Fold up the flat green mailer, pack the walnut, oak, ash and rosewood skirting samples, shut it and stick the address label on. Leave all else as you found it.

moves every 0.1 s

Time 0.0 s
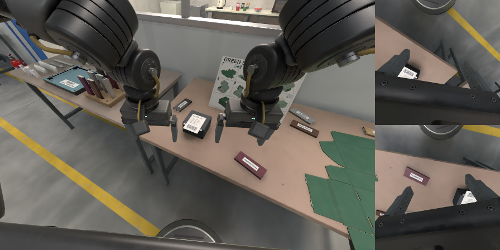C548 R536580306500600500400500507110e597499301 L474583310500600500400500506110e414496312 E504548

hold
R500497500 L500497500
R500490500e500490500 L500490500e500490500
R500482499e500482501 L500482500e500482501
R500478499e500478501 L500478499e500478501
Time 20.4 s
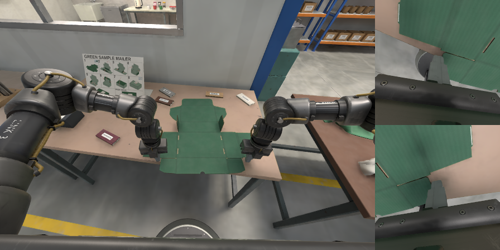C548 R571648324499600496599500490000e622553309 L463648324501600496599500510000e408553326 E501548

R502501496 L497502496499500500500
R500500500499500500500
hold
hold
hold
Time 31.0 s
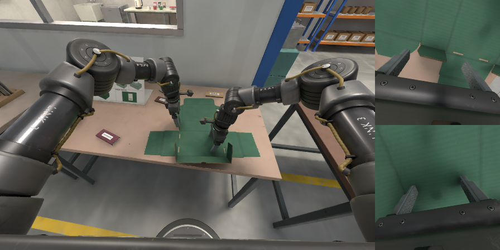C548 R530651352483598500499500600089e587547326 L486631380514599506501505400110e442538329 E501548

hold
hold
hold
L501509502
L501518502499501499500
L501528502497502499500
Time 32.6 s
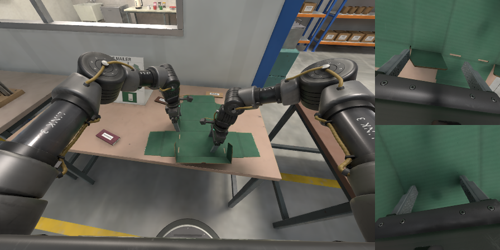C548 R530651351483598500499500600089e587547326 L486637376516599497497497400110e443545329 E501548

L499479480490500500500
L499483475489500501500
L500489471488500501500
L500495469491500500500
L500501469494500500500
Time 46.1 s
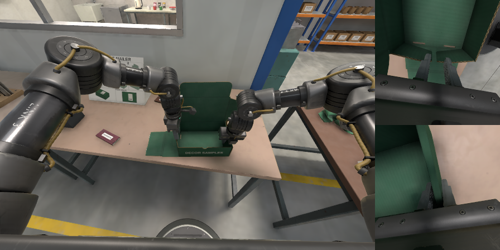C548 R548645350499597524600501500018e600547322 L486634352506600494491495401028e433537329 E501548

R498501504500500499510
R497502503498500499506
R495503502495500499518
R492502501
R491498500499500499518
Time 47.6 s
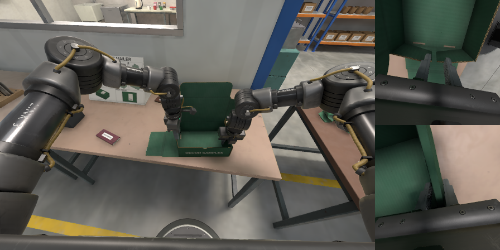C548 R548646349500598519600500500024e598547323 L486634351507600494491495401028e433537329 E501548

hold
R501500503500500500490
L500513502
R500501504
R499501505503500499500
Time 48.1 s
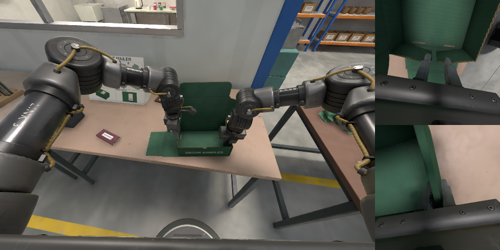C548 R549645350500598520600500500017e600547323 L486634352506600494491495401028e433537329 E501548

R499501505505500500500
R498501505504500500500 L500513501
R498501504502500500492
hold
hold
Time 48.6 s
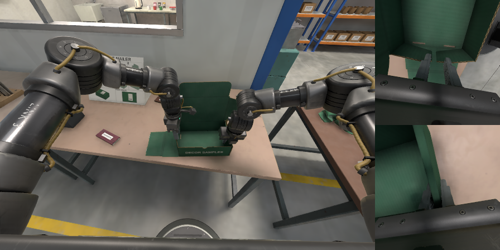C548 R549645350500597523600500501014e600547322 L486634352506600494491495401028e433537329 E501548

R497501504501500500495
hold
R497501504501500500495
hold
R497501503
L501513501
L503513501
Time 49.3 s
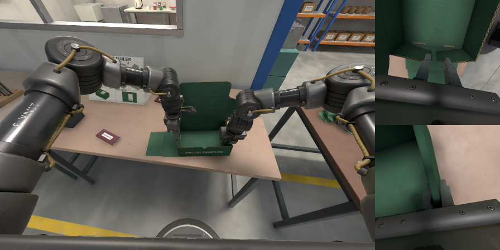C548 R549645350500597524600500501014e600547322 L486634352506600494491495401027e433537329 E501548

R498501505 L504513501
R500501509501499500500e499496500 L505513501
R501501510 L505514501
R502500507
R502499504
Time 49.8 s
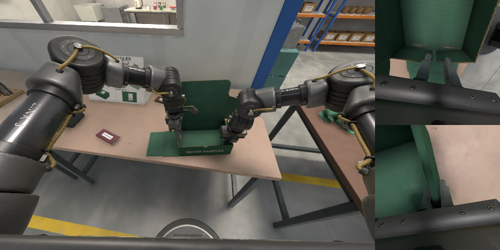C548 R550645352500597524600500502012e600546322 L488634352506600494491495401027e435537329 E501548

R501500504500500500500
hold
R501501503 L501514500
hold
R501504505501500500500
R502511509503499499500
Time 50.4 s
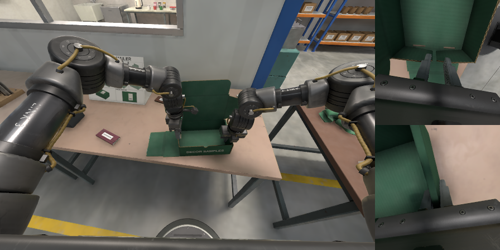C548 R550645353499597524600500503011e601546322 L488634352507600495491495401027e435537329 E501548

R502515512506499498500
R503515511508500498500
R502517507507501498500
R502518504505501498500
R502520503 L499514500
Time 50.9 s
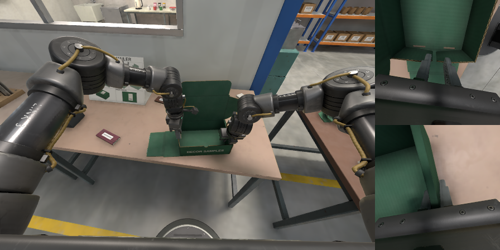C548 R550649356500594533600498505010e601550323 L488634353507600495491496400027e435537330 E501548

hold
hold
hold
R502520504504501498516
R502521505
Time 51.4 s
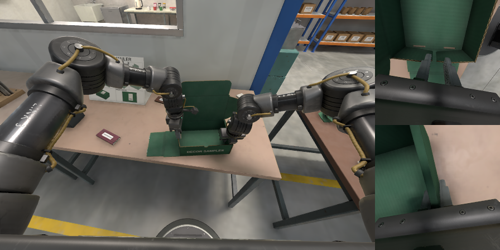C548 R550649356500595531600498505010e600550323 L488634353507600495491496400027e435537330 E501548

R502521505
hold
hold
R501520506
hold
R501520506
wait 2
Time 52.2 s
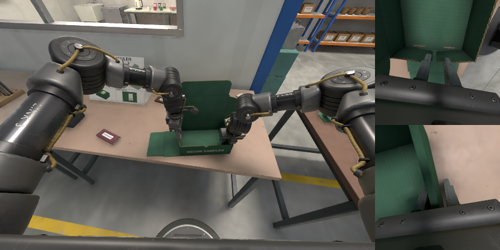C548 R551649356501596529600497505026e600550324 L488634353507600495491496400027e435537330 E501548

R501518507 L500506502503497500500
R501515507506500500500 L499498503507492499500
R501511508 L493490503510486497500
R501508508506500501500 L485484503511480495470
R500508507 L475486501510476494500
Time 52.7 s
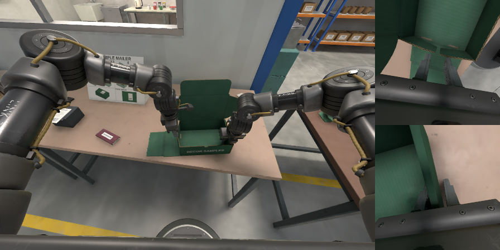C548 R550649355500595530600498505026e600549322 L484629352510599511510510401029e425534328 E501548

R500509505505500501500 L467493498508472494500
L463500498504470495500
L464506499499470496500e470504494
L466512501495470497500e477506495
L468515502492469498500
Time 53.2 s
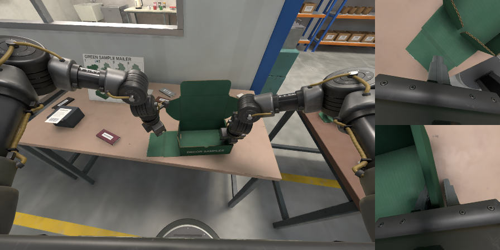C548 R550649356500595532600499505026e601550322 L466629350508597521561512422000e407535324 E501548

L469516502491468499500
L470516502491469499500
L472518502492471499500
L474522502492472499500
L476528502493474500500
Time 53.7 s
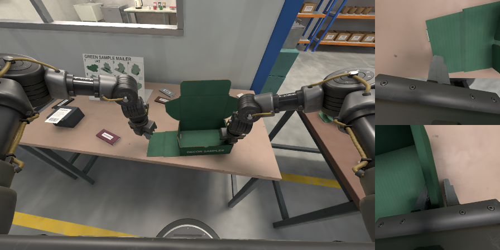C548 R550649356500595532600499505026e601550322 L450638351503600509594500467000e398543322 E501548

L479532502493477501500
L484530502494482501500
L490524502496488501500
L495514502498494501500
hold
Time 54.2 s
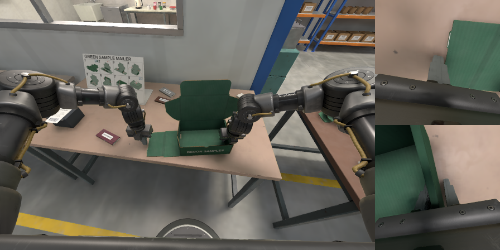C548 R550649356500595531600499505026e601550322 L442651351500600500600500495000e397552322 E501548

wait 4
L501501502
L502501502
hold
hold
hold
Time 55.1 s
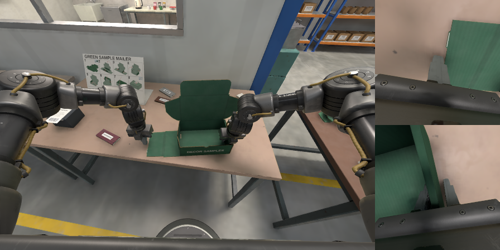C548 R550649356500595531600499505026e601550322 L442650351500600500600500495000e397552323 E501548

L508493501502508500534
L517486501505518499500e502486501
L525482502507528498500e507483502
L529483502507535498500e510483503
L530488502506538499500
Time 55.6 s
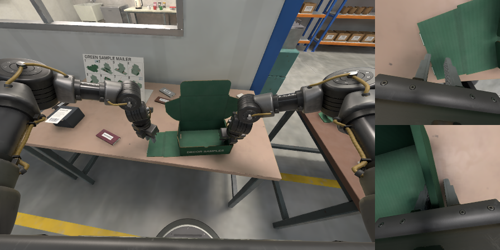C548 R550650356500595532600499505026e601550322 L453643351505599510587501451034e400546323 E501548

L529495503505538500500
L529498503505538501500
L530498503504539501500
L534499503503538501500
L538501505501536500500
